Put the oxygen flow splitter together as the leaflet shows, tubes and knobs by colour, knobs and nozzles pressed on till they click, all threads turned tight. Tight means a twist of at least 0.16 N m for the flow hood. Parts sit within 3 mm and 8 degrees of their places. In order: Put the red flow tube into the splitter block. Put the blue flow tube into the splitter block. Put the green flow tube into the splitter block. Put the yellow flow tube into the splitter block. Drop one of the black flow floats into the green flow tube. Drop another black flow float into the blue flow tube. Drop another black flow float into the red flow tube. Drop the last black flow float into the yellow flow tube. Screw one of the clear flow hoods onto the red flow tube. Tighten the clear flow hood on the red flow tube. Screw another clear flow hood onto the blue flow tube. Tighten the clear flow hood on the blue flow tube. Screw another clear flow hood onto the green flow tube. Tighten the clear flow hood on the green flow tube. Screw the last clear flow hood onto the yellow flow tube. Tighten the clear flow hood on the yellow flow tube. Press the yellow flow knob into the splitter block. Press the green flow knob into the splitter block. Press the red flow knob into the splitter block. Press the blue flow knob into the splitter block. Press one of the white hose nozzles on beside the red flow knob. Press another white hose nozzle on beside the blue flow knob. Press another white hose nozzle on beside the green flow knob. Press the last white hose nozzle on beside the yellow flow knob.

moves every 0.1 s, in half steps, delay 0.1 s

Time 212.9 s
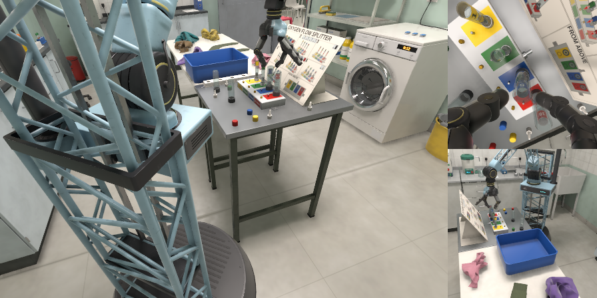C537 R546586513500600499599500489037t500468676i530624658m500529678r470624658e480452444

R502500500500402500500i500502498r500501499
R500500498500402502500
R500500498500402502500
R500500500500402500500i500503497
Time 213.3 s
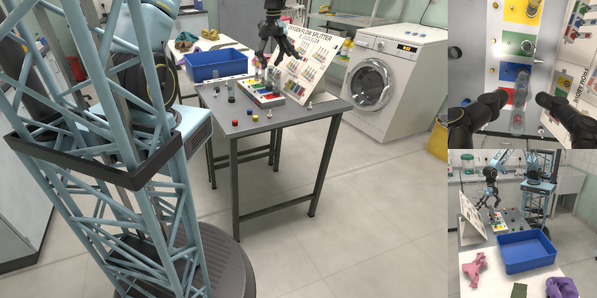C537 R546586513500600499583501556037t500468676i530623659m500529678r470623658e487451440

R500498500500402500500r500502498
R498498500500402500500
R502500500500402500500
R500502500500402500500
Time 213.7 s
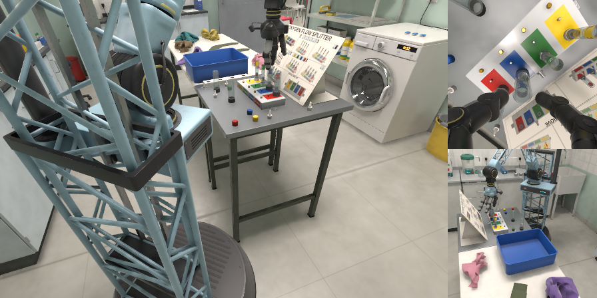C537 R546586513500600500518500598037t500468676i530622659m500529678r470623659e492451435

R500502498500402502500
R500500498500402502500
R502500500500402500500
R500500500500402500500
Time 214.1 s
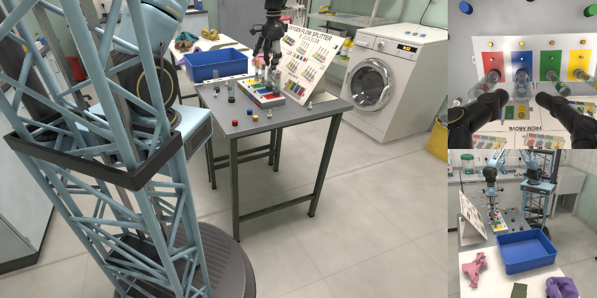C537 R546586513500600500458500591037t500468676i530622659m500529678r470623659e499451431

R500500500500402500500
R500500498500402500500
R500500500500402500500
R500500500500402500500
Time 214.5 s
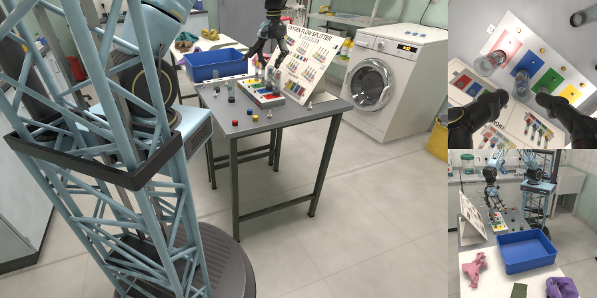C537 R546586513500600499409500542037t500468676i530622659m500529678r470623659e505452427

R502502500500402502500
R500504498500404502500
R500506500502402500500
R500508500502400500500
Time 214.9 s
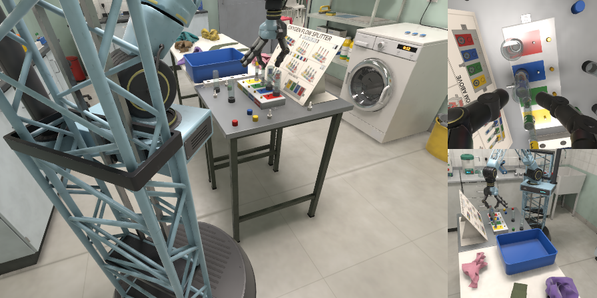C537 R546587513500600499403499474037t500468676i530622659m500529678r470623659e512455422

R500510500500400500500t500502500i500502498m500499500r500502498
R502512500500404500500t500505500m500496500
R500510500500414500500
R500506500500446500500t500505500i500503497m500496500
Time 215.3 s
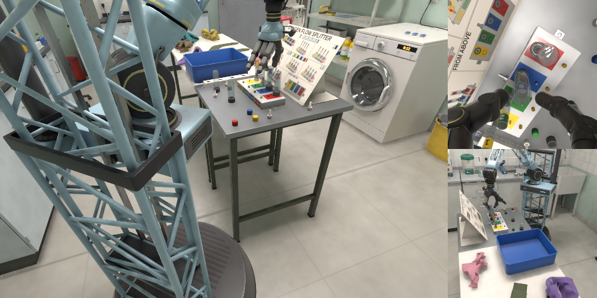C537 R546589513500600500443500418033t500471676i530621660m500527678r470622659e520459418

R498504500t500505500m500496500e517510491
Rt500501500m500499500
Rt500503499i500503497m500495499r500502498
R500500500500500500500t500509497i500499500m500487496r500498501
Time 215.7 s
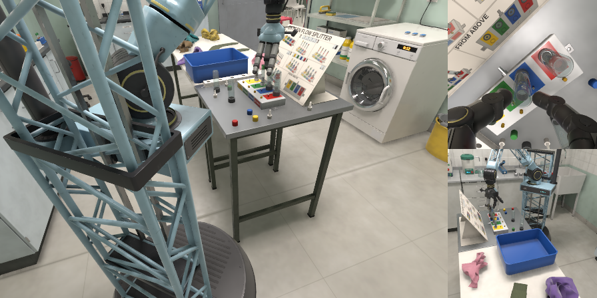C537 R546590513500600500457500410027t500473676i530621661m500524678r470622660e522460417

Rt500514495i500496503m500480492r500494504
Rt500514495i500494505r500493506
R500500500500518500500t500517494i500495504m500476490r500495504
R500500500500552500500i500496502m500475490r500497502
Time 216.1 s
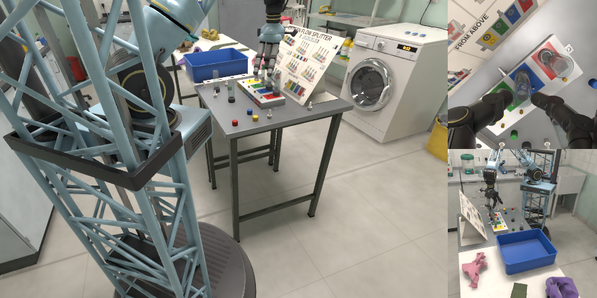C537 R546590513500600500456500410024t500475675i530613667m500522677r470612667e522460418

R500500498500582500500t500519493i500497502m500474489r500497502
R500500498500596500500i500498502r500497502
R500500498500600500500i500494504r500497502
R500500500500602500500i500497502r500497502
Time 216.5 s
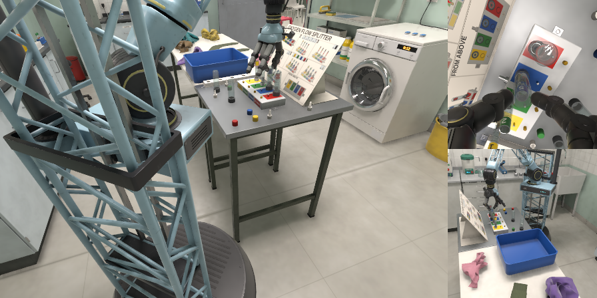C537 R546590513500600500414500448023t500475675i530610669m500522677r470609669e515457422

R498500500500602500500i500499500
R498500498500602500500
R498500498500602500500
R498500498500602500500
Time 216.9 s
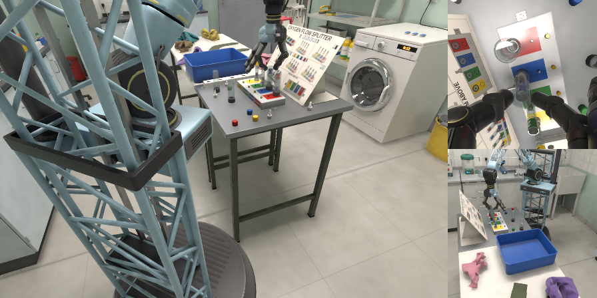C537 R546590513500600500402500518023t500475675i530602674m500522677r470607671e508454426

R498500500498602500500
R498500500498602500500
R498500500500600500500
R498500498500600500500
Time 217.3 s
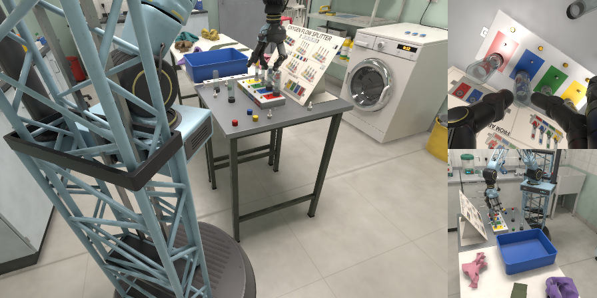C537 R547590513500600500439500579023t500475675i530601674m500522677r470607671e501453431

R498500500500602500500
R498500500500602500500
R498500500500602500500
R498500500500602500500
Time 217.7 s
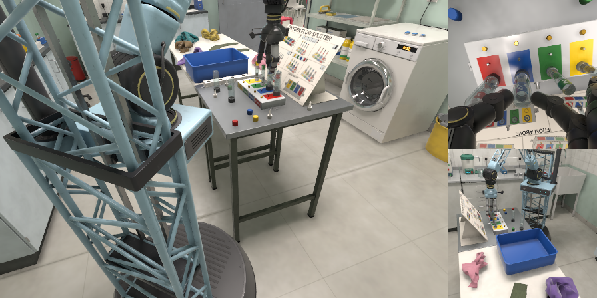C537 R547590513500600500515500599023t500475675i530601674m500522677r470607671e494452436

R498500500500602500500
R498500500500600500500
R498500500500600500500
R498500500500602500500
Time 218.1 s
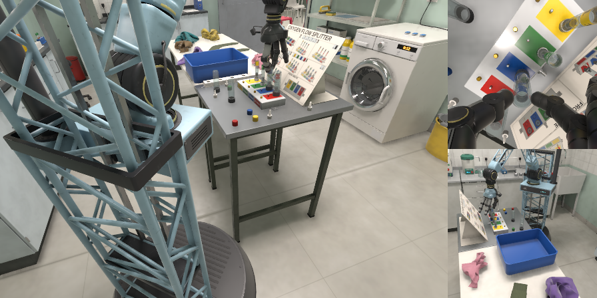C537 R547590513500600500571500571023t500475675i530601674m500522677r470607671e488452441

R498500500500602500500
R498500500500602502500
R498500500500600502500
R500500500500602500500
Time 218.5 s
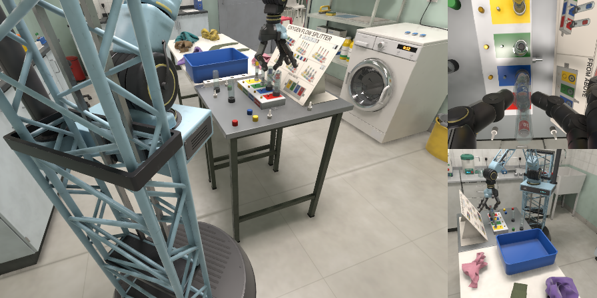C537 R547590513499600500600501506023t500476675i530601674m500523677r470607671e481453445

R500500500498602500500
R498500500498602500500
R500500500500600500500
R500500500500600500500
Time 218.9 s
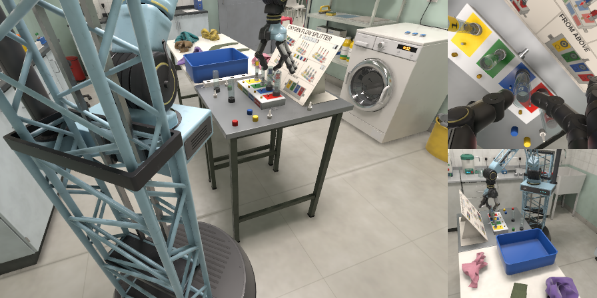C537 R547590513500600500573500432023t500476675i530601674m500522677r470607671e475455451

R500500500500596500500
R500500500500590500500
R500500498500570500500
R500500500500548500500
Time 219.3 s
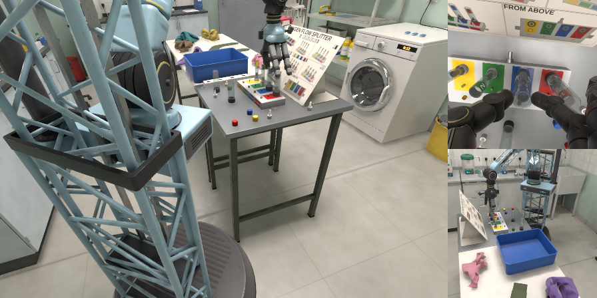C537 R546590513500600500520500402023t500475675i530601674m500522677r470607671e469458456

R500500500500536500500
R500500500500534500500
R500500500500536500500
R500500498500534500500
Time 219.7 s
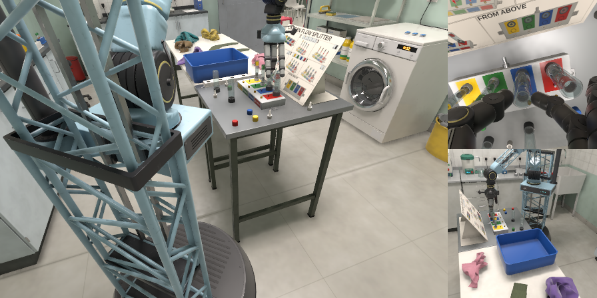C537 R546590513500600500495500400024t500476675i530601674m500523677r470607671e466459458

R500500498500528500500
R500500500500498500500
hold
hold
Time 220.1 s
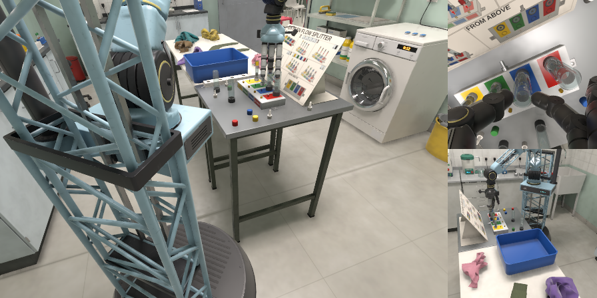C537 R546590513500600500491500400024t500475675i530601674m500523677r470607671e466459458

hold
hold
R500498500t500516494i500506497m500477491
Rt500507498i500503499m500490497
Rt500499500i500499500m500500501
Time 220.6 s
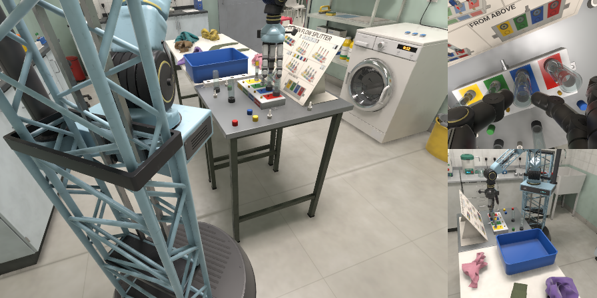C537 R546590513500600500491500400024t500475675i530605672m500523677r470607671e466459458

Rm500501500
Rt500499500i500498501
R500498500m500500499
R500486500t500498500i500509495m500502500r500503498
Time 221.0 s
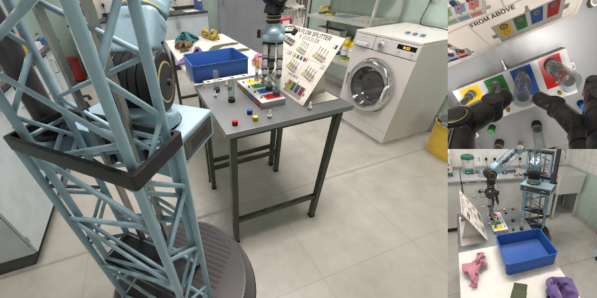C537 R547590513500600500490500400028t500473676i530597677m500525678r470607671e466459458

R498470500500496500500t500493500i500513492m500506500r500507495
R486446504500474500500t500492500i500518488m500508500r500510493
R471432509500450500500t500494500i500518487m500505500r500512490
R458438515500424500500
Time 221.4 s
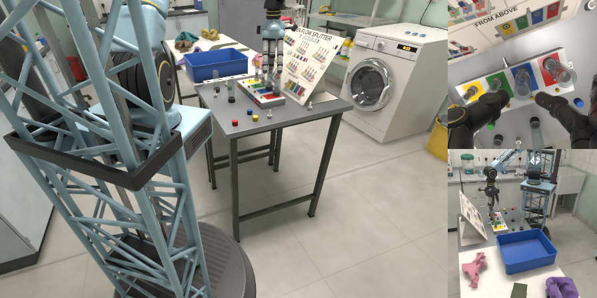C537 R544581514500600500508500400042t500467676i530612667m500532678r470617664e464454453

R446460519500406500500i500507495
R443478523500396500500i500505495r500509492
R441486524500394500500i500505495
R441490522498394500500
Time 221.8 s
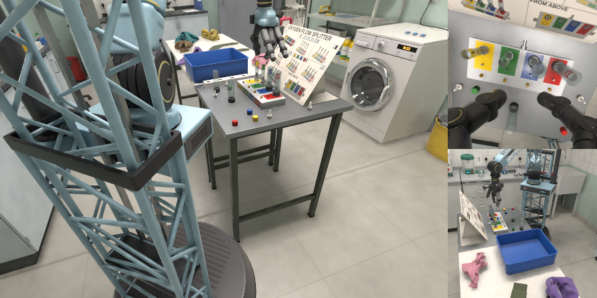C537 R534575518500600500563500423043t500466676i530620661m500532678r470619662e464448445

R443496521498396500500i500504497r500505496
R443500521500396502500r500504496
R441502522500394502500r500502498
R441502522500394502500
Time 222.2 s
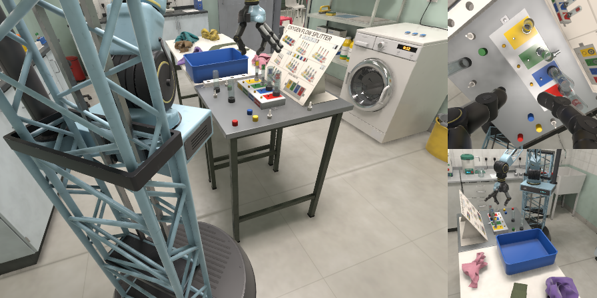C537 R522574522500600499599500487043t500466676i530625656m500532678r470624657e465446441

R441504522500396500500
R443506521500396500500
R441508522500394502500
R441508522500394502500
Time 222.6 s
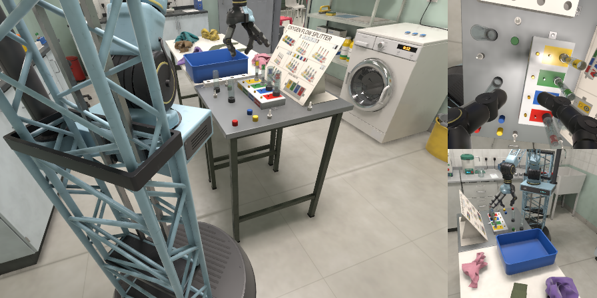C537 R510575527500600499581500558043t500466676i530625657m500532678r470625657e466445439

R441510522500396500500
R441512522500396500500
R441514522500396502500
R443518521500396502500
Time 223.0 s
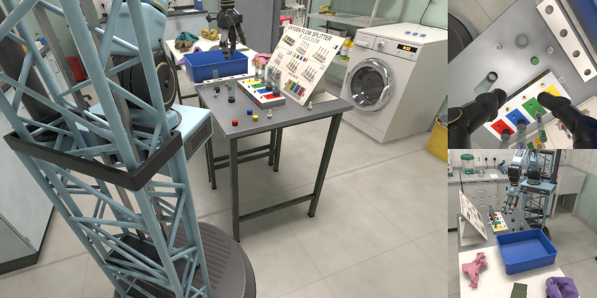C537 R498577531500600499519501598043t500466676i530625657m500532678r470625657e468446439

R442522519500396502500
R442532519500398500500
R448540518502406500500
R464544514502434502500
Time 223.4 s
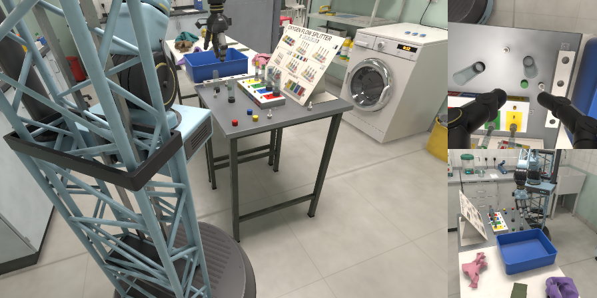C537 R486583535500600499449501586043t500465676i530625657m500532678r470625657e471448442

R479542505500464502500
R494528501
R498514500
R500504500
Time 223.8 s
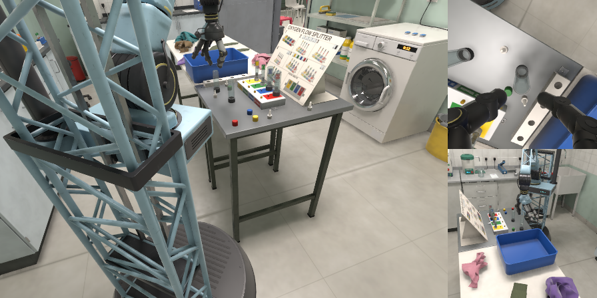C537 R482590537500600499430500571043t500466676i530625657m500532678r470625657e473451445

R500502500500500500500
hold
hold
hold
R502510498
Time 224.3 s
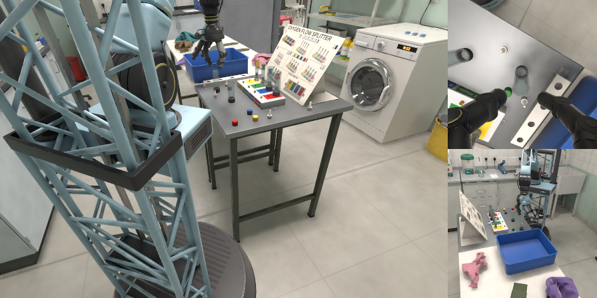C537 R482590537500600499430500571043t500466676i530625657m500532678r470625657e473451445

R502520498502498500500
R502532498
R500536498t500502500m500499500
R500532500t500505500m500496500
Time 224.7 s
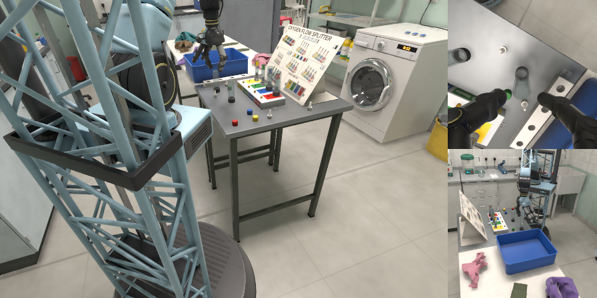C537 R482596536500600500429500570043t500466676i530625657m500532678r470625657e474452447

R500522500t500509500m500492500
R502510500t500505500m500490500
R502504498t500505500m500496500
Rt500505500m500496500
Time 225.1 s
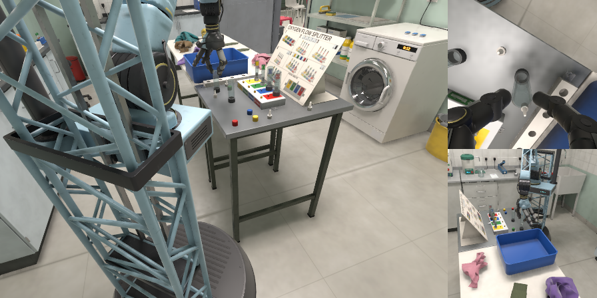C537 R483599536500600500429500570028t500472676i530625657m500524678r470625657e475454449

R500500500t500505499i500499501m500494498r500498502
Rt500509497i500495504m500485495r500493506
Rt500513495i500491508m500478491r500493506
Rm500479492r500492506
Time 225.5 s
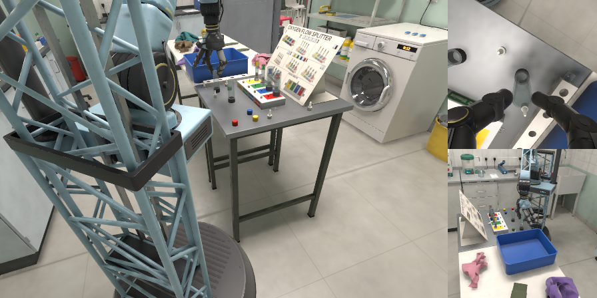C537 R483599536500600500429500570024t500475676i530620661m500523677r470620661e475454449

R500492500t500514495i500492506m500478492r500492506
R502478500i500492506r500492506
R512456498500490500500i500492506r500492505
R530434495500472500500i500492505r500492505
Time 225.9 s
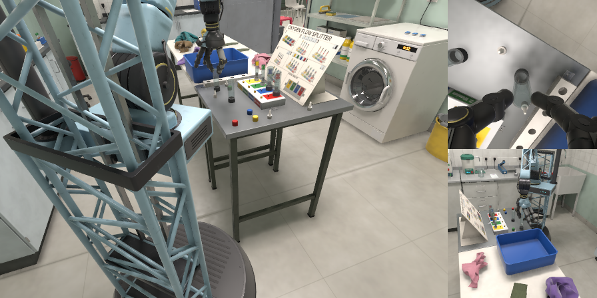C537 R483595536500600500427500569024t500475675i530611668m500522677r470611668e475452447

R549424492500452500500i500496503r500492505
R567424491500436500500r500492505
R575432490498426500500i500498501r500492504
R580438491498424500500i500500499
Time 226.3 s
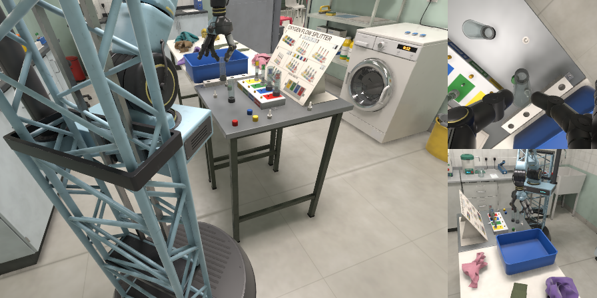C537 R495580535500600500406500533024t500475675i530606671m500522677r470601674e482448438

R580442491500422500500
R582448491500422500500r500496502
R581450489500422498500
R582454491500422498500
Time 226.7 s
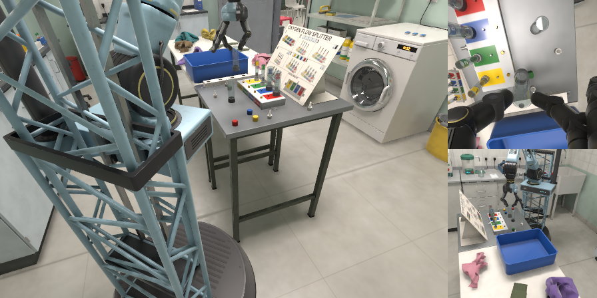C537 R514568532500600500404500472024t500475675i530602674m500522677r470595676e491448431

R581454489500420500500
R583458489498420500500
R584464491500422500500
R580476491500422500500
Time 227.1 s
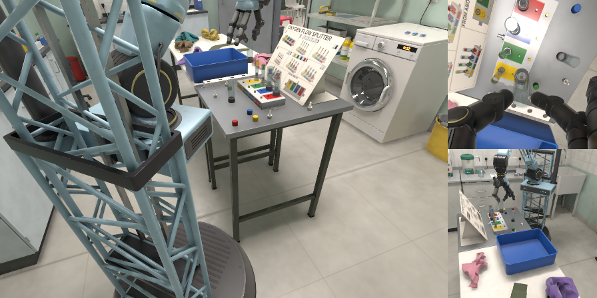C537 R529560531500600500429500430024t500475675i530602674m500522677r470594677e501450426

R577490490500424500500
R558510493500444500500
R532528497500470498500e542524495
R508528501500488498500e534520495
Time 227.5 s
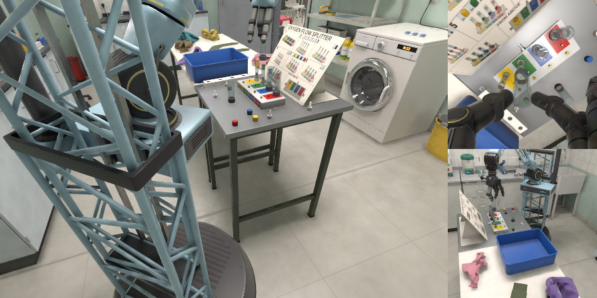C537 R540561529500600500462499407024t500475675i530602674m500522677r470594677e511455424

R502516500e523514494
R500504498e510506496
hold
hold
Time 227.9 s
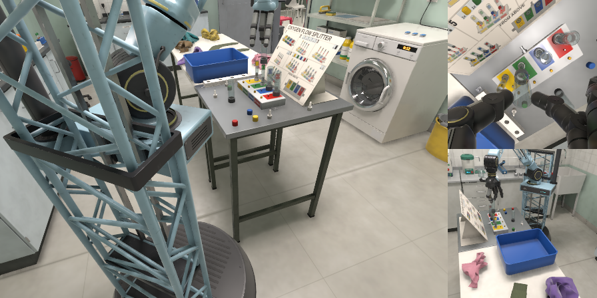C537 R541563529500600500464500407024t500475675i530602674m500522677r470594677e514457423

R500500500
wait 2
R500504502
R499508504498500500500
R499516504
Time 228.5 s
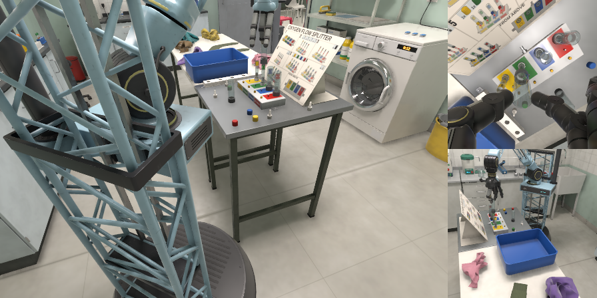C537 R541564530500600499464499407024t500475675i530602674m500522677r470594677e515457424

R500522502
R500536498
R500550498
R500562500
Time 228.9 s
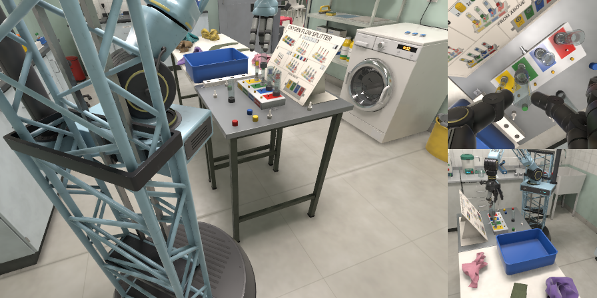C537 R541571530500600499464499407024t500475675i530602674m500522677r470594677e516460425

R500564502
R498556500
R498546498
R500530500
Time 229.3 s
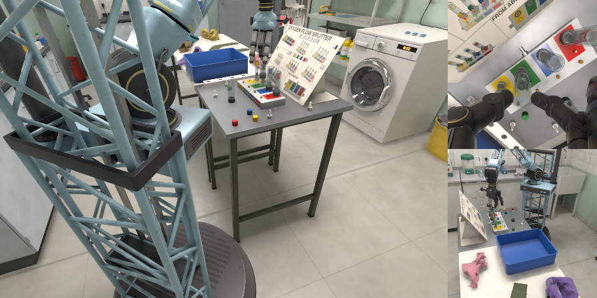C537 R540583530500600498464498407024t500475675i530602674m500522677r470594677e519464428

R502520500
hold
hold
hold
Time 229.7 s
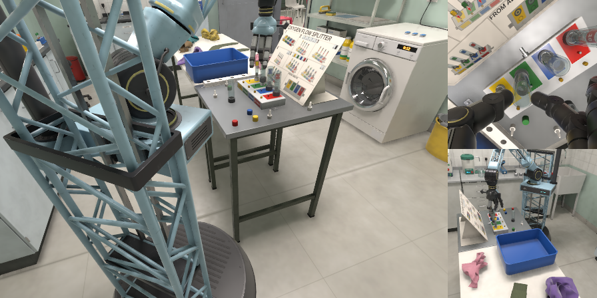C537 R541585530500600499464499407024t500475675i530602674m500522677r470594677e520464429

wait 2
R498502500
R498506498
R498510498
R500510498
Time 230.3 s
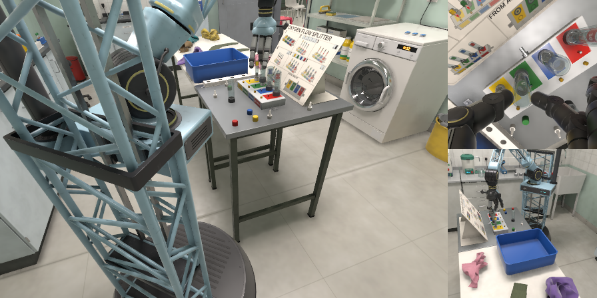C537 R540587530500600499464499407024t500475675i530602674m500522677r470594677e520465429

R500510500
R500508500
R500506500
R500504500
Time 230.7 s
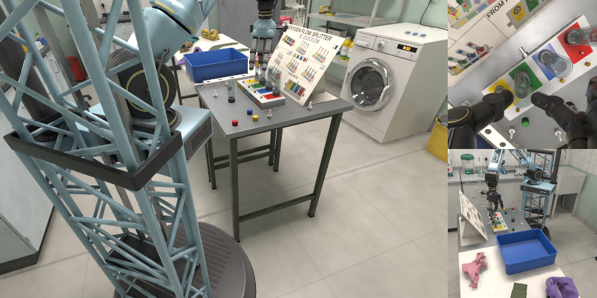C537 R540588530500600499464499407024t500475675i530602674m500522677r470594677e520465430

R500504500
R500500500
hold
hold
hold
